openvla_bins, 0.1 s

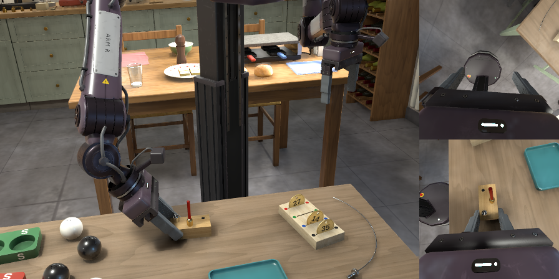R -70 174 824, 63 67 39, 10 43 -90, 40. L 328 -120 1039, 4 90 43, -73 32 -60, 110. Camera 1331, -4 -90 -43

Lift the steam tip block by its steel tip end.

128 122 125 128 128 128 69 126 128 124 124 135 127 162
